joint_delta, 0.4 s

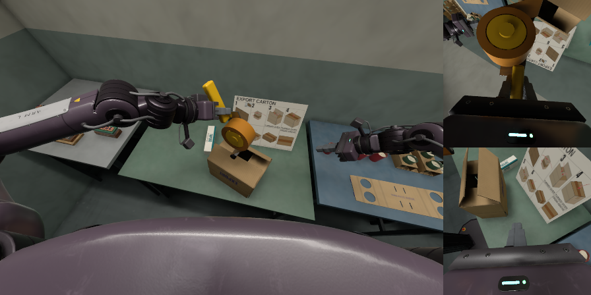R joints 89 93 -106 101 -46 24 -133, 456 -396 327, 35 50 -79, 82 -58 0, 0. L joints 82 60 -82 131 -32 -16 131, 482 2 501, 51 -71 -49, 49 71 -51, 22. Torso joints 907. Base. Camera 125 1 844, 54 1 -84, 2 -100 0

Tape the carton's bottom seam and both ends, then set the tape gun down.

R500501499500501500500501 L536266479491390294641478 B500500500
